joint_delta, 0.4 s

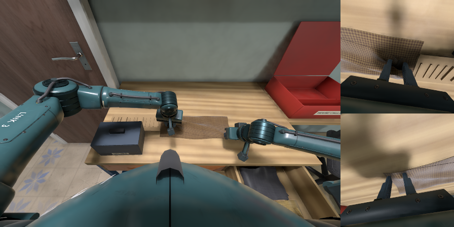R joints 50 71 -83 127 32 -63 74, 407 -285 798, 48 -3 -88, 7 100 0, 30. L joints 79 15 -103 92 64 -71 76, 469 -1 802, 25 -4 -97, 15 99 0, 29. Torso joints 371. Base. Head 0 49. Camera 107 0 1296, 66 0 -75, 0 -100 0

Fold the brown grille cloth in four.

R498499498497500502499501 L531501511499568482388508 B500500500
